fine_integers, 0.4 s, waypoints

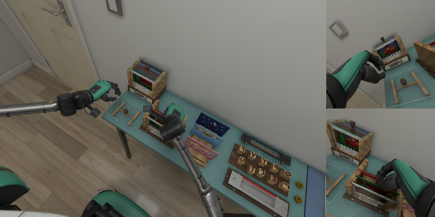R 576 42 113, 9 31 -95, 99 2 10, 0, tips 15 39 124, 24 53 125, 7 52 125, -10 43 56, -22 42 51. L 531 287 128, 46 -13 -88, -89 -7 -45, 10, tips 15 -34 124, 24 -59 125, 6 -59 125, -10 -40 66, -21 -39 60. Base. Camera 243 -86 726, 50 22 -84, 52 -85 9
57649,4245,11260,-20502,-21259,-4380,0,1541,3908,12406,2419,5315,12487,667,5244,12520,-984,4311,5617,-2176,4165,5058,53144,28674,12765,-20509,19631,-6309,986,1460,-3445,12437,2358,-5917,12539,644,-5946,12495,-974,-4002,6590,-2145,-3886,5963,0,0,0

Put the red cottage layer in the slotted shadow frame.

57997,4094,12904,-20501,-21258,-4382,502,1543,3572,12384,2401,5741,12491,702,5676,12519,-1007,4257,5606,-2104,4085,5098,53134,28684,12788,-20509,19632,-6308,983,1456,-3456,12436,2354,-5859,12560,646,-5952,12493,-979,-3998,6582,-2123,-3880,5967,-4,13,2
